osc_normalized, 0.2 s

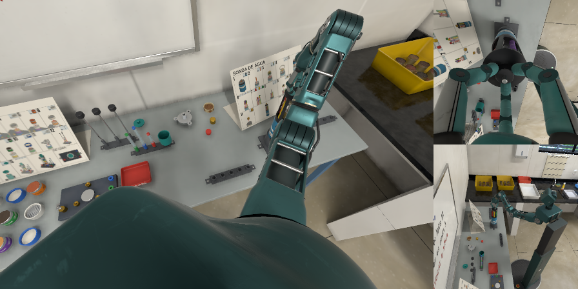R 645 182 1154, 0 0 -100, -81 -58 0, 25, tips 0 -22 153, 17 10 152, -18 10 152. Base. Head 43 57. Camera 81 47 1594, 40 37 -84, 68 -74 0

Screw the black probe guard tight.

[0.001, 0.000, 0.004, -0.004, 0.003, 0.031, 0.64, 0.000, -0.023, 0.006, 0.022, 0.012, 0.009, -0.022, 0.013, 0.009, 0.000, 0.000, 0.000, 0.000, 0.000]
